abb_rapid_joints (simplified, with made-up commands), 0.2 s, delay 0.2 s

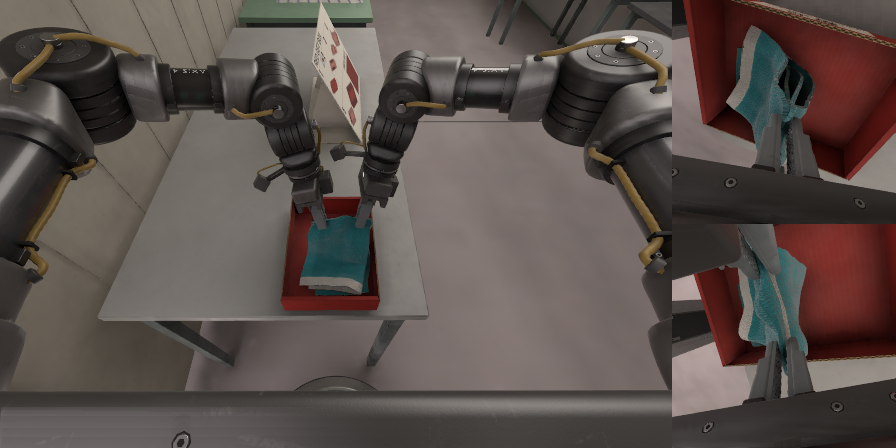R joints 93 13 -105 85 -68 26 76, 491 -54 931, -31 23 -92, 95 1 -32, 8. L joints 93 11 -104 89 -66 19 81, 488 31 931, -23 -23 -95, 97 -1 -23, 8. Torso joints 756. Base. Head 0 55. Camera 123 1 1441, 57 0 -82, 0 -100 0
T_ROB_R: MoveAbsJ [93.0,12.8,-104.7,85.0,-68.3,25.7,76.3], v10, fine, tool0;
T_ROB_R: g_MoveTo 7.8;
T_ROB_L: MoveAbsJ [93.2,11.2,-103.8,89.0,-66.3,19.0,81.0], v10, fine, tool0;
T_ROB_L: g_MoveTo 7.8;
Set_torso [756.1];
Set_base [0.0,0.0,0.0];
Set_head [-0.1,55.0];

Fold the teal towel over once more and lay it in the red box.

T_ROB_R: MoveAbsJ [91.0,6.9,-108.9,71.3,-67.6,29.7,68.8], v300, fine, tool0;
T_ROB_R: g_MoveTo 5.9;
T_ROB_L: MoveAbsJ [91.4,8.9,-107.8,76.6,-66.3,24.7,71.4], v300, fine, tool0;
T_ROB_L: g_MoveTo 4.3;
Set_base [-0.1,0.0,0.0];
